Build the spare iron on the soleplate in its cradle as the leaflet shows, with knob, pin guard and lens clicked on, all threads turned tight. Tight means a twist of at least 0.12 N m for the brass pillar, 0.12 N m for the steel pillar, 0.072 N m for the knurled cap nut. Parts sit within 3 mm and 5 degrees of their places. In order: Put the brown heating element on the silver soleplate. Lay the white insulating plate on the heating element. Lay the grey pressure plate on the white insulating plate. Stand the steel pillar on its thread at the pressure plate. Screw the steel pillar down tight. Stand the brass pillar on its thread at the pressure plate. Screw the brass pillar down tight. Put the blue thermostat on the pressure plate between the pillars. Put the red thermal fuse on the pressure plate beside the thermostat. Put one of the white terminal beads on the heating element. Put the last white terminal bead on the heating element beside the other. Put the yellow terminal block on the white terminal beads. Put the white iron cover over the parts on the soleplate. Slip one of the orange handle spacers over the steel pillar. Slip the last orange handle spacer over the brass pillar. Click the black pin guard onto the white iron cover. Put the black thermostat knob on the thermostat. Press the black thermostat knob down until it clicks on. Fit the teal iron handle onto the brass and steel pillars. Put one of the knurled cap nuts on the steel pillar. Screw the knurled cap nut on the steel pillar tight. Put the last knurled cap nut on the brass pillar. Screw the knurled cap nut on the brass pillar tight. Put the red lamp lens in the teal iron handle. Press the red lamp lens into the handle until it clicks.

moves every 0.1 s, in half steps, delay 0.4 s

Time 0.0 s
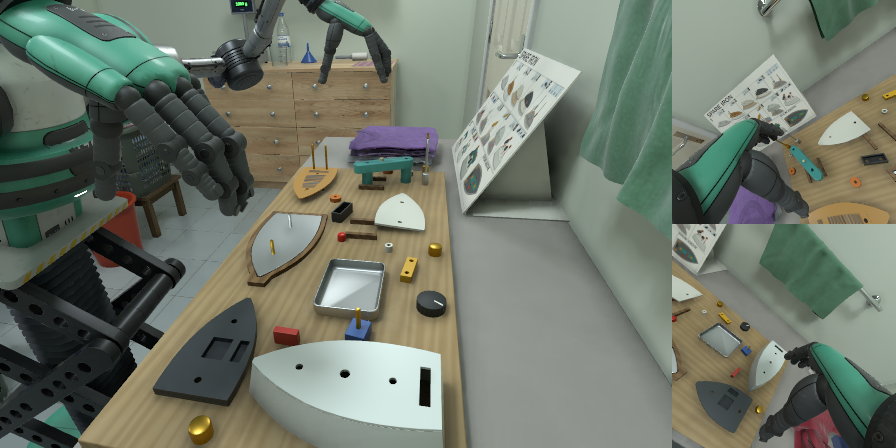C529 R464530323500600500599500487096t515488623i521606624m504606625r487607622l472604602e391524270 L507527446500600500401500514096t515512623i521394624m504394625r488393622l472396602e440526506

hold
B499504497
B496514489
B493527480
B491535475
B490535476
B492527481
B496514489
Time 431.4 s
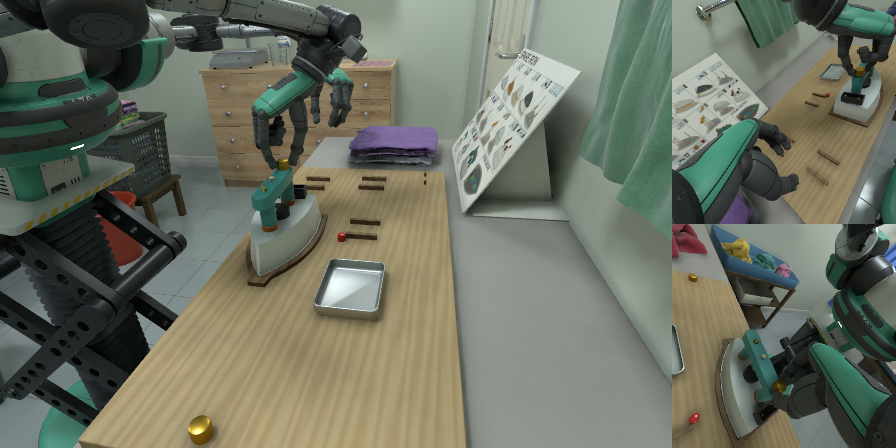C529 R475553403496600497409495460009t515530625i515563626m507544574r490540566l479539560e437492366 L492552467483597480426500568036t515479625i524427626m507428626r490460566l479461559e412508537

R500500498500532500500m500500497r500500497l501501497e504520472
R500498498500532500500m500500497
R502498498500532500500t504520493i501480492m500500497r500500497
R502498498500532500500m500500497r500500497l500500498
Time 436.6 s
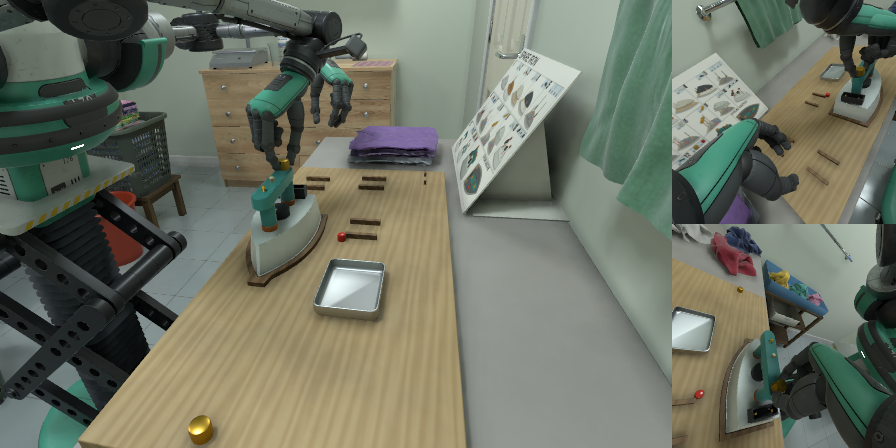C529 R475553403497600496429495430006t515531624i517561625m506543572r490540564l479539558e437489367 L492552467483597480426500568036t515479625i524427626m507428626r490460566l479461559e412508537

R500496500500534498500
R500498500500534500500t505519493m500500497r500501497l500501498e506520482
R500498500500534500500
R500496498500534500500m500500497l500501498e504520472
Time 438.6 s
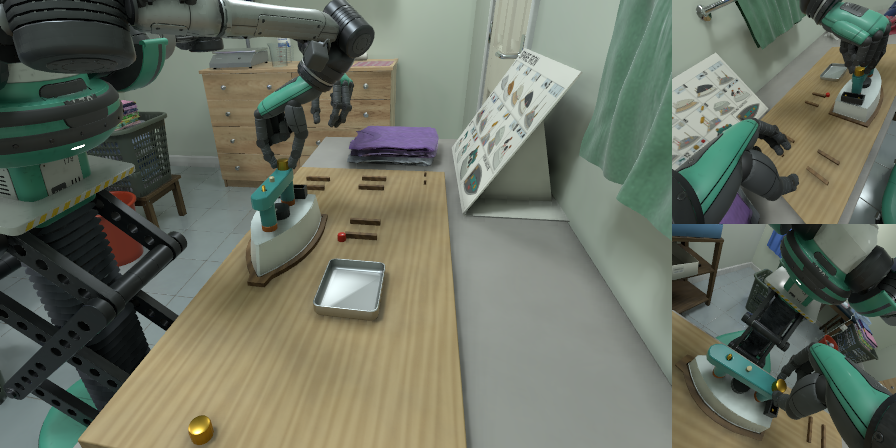C529 R475553404496600500402496521006t516532624i519560625m506545563r490542556l478541551e438497351 L492552467483597480426500568036t515479625i524427626m507428626r490460566l479461559e412508537

Rt500499500i501501500
Rt500499499i500501499
Rt500498499i500502499
Rt500495500i499506500m500499504r500500503l500499501
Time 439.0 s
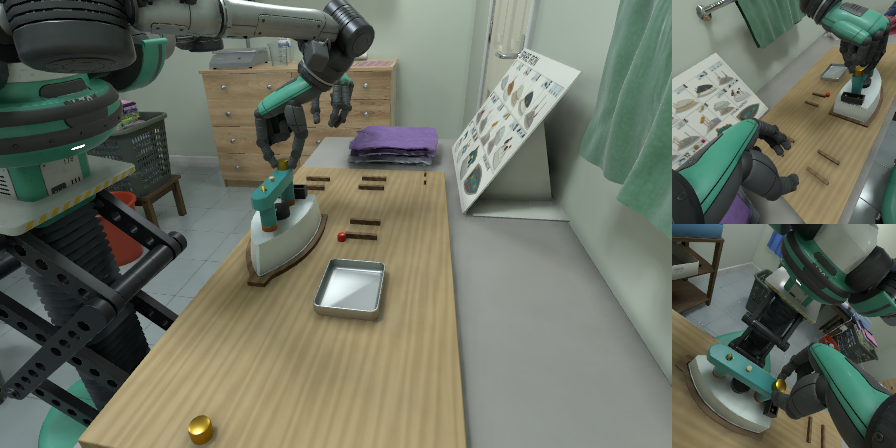C529 R475553404496600500402496521007t516531624i518561626m506545563r490543556l478541551e438497351 L492552467483597480426500568036t515479625i524427626m507428626r490460566l479461559e412508537

Ri498506500m500500506r500499503l501498505
R500500500500496500500t499497500i497504500m500500506r500499507l500499504
R498500498500474500500t499499500m500500506l500499503
R498502498500446500500t499500500m500500505l500500502e507514541
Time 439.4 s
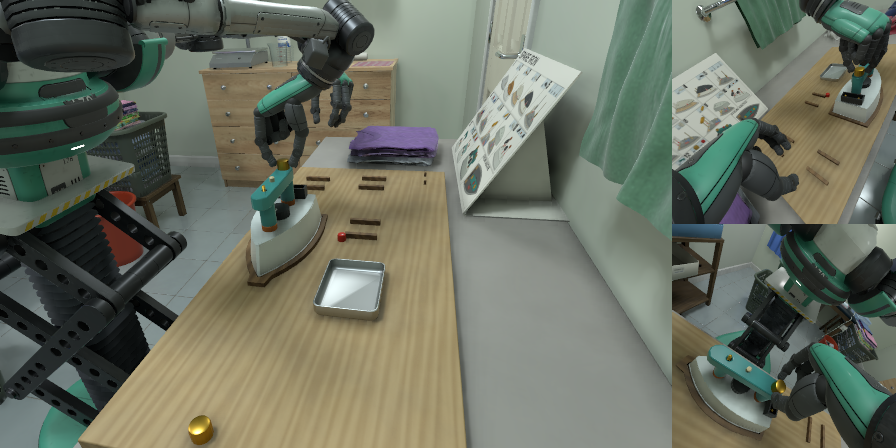C529 R475553404496600500402496521011t516529624i518563625m506545563r490542556l478541551e438497351 L492552467483597480426500568036t515479625i524427626m507428626r490460566l479461559e412508537

R498502502500416500500m500499504r500500502e501484567
R498502502498404500500m500500502r500500502l501500502e493452577
R498498502498434500500m500500502r500500502
R498498500r500500502l500500502
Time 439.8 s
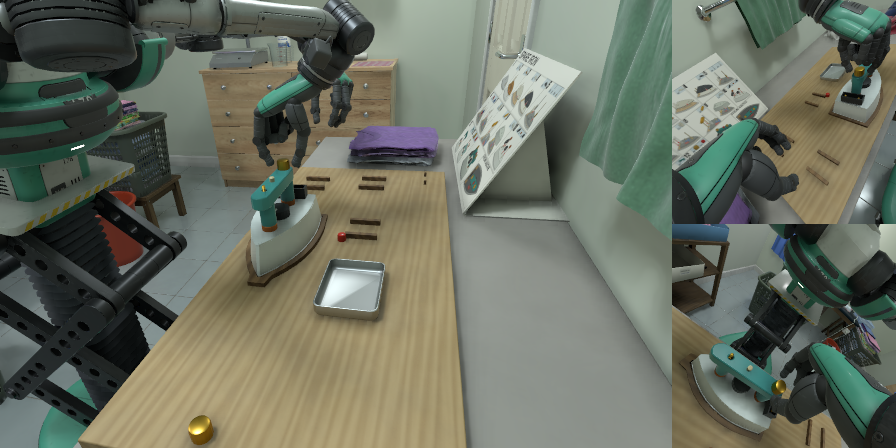C529 R475553403496600499401496514017t515524624i516569625m506544569r490540562l478540555e438497353 L492552467483597481426500568036t515479625i524427626m507428626r490460566l479461559e412508537

Rl500500502
R501500496500500500500
hold
Rt500502500i500498500
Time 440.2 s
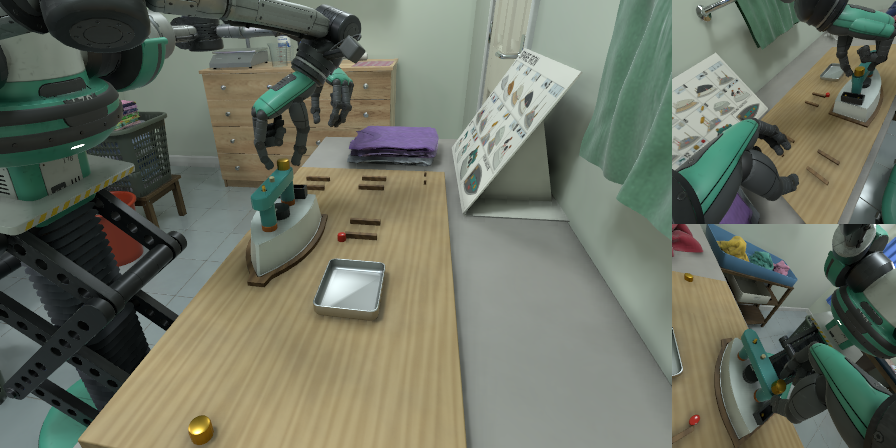C529 R475553403496600497408496460017t515524624i515569625m506543573r490540564l478540557e437492365 L492552467483597480426500568036t515479625i524427626m507428626r490460566l479461559e412508537

R500498502t500505500i500496500e497492507
R502498502
Rt500504500i500496500
Rt500504500i500496500
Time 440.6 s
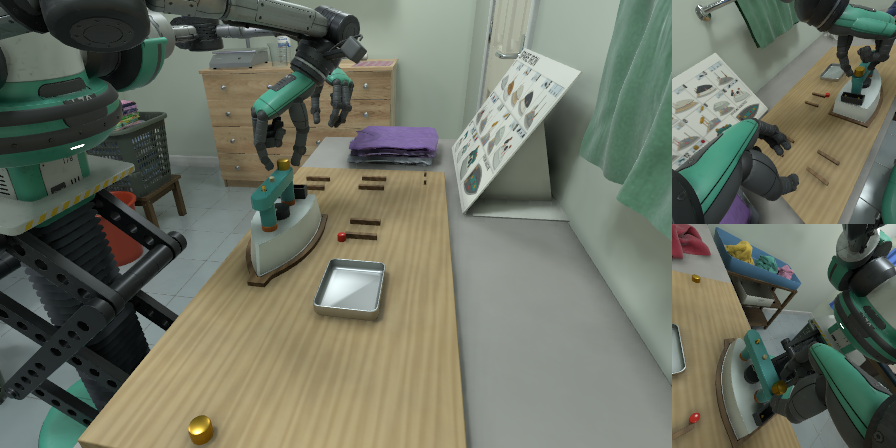C529 R475553403496600497410495456017t515524624i515569625m506544574r490540566l478540559e437492365 L492552467483597481426500568036t515479625i524427626m507428626r490460566l479461559e412508537

Ri500496500
Rt500504500i500496500
R500500500500508500500t500504499i500496499
R500500500500516500500t501512496i502489496m500500497r500500498l501500498
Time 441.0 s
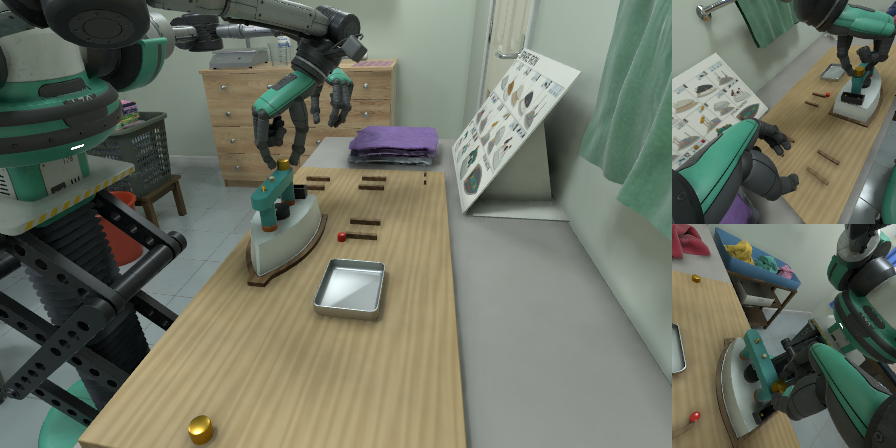C529 R475553403496600497410495456010t515529624i516565625m506544574r490540566l478540559e437491366 L492552467483597480426500568036t515479625i524427626m507428626r490460566l479461559e412508537

R500500498500522500500t502519493i503481493r500500497e505514485
R500498498500528500500t502520493i503480492m500500497l501500497
R500498498500532500500t503520493m500500497r500500497e505520474
R498498500500532500500m500500497r500500497l501500498
